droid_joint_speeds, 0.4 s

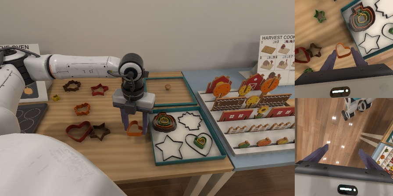R joints 155 78 -118 118 -61 115 -102, 301 -369 324, 0 0 -100, 56 83 0, 128. L joints 74 71 -79 121 -96 90 75, 374 314 82, -1 0 -100, 44 -90 -1, 61. Torso joints 400. Base. Head 40 40. Camera 135 55 529, 58 49 -64, 65 -76 0

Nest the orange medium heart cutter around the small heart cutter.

[0.00, 0.00, 0.00, 0.00, 0.00, 0.00, 0.00, 0.00, 0.13, -1.01, -0.05, -0.70, -0.06, 0.13, 1.45, 0.59, 0.000, 0.000, 0.000, 0.000, 0.00, 0.00]
